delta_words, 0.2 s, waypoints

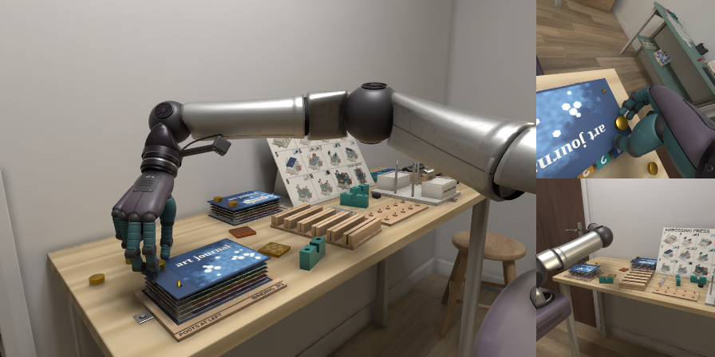R -181 232 501, 0 100 0, -19 0 -98, 32, tips 15 23 124, 24 70 125, 6 70 125, -10 40 66, -22 39 60. Base. Camera 298, -1 21 98, 100 3 0

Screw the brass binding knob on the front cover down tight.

R right 1 ccw 1t501500500m500500500r500500499l500500500 B500500500
